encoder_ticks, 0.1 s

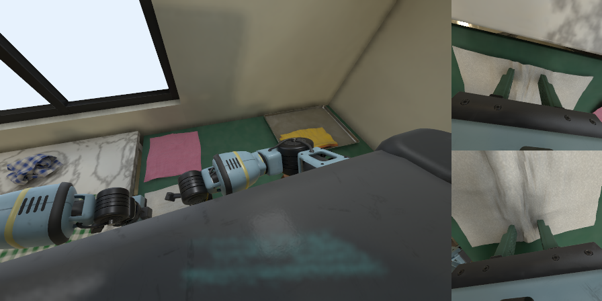R joints 66 12 -92 106 53 -91 8, 288 17 13, 0 -1 -100, 100 -6 0, 38. L joints 93 48 -123 125 -122 62 -7, 298 217 13, 0 0 -100, 100 -8 0, 44. Torso joints 494. Base. Camera 113 -21 608, 56 -17 -81, -29 -96 0
2804,2181,998,3250,2647,1014,2142,38,3111,2589,644,3468,663,2756,1968,44,494,0,0,2048

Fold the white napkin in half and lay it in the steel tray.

2803,2180,997,3245,2646,1014,2143,36,3107,2588,643,3462,656,2752,1967,43,493,0,0,2048
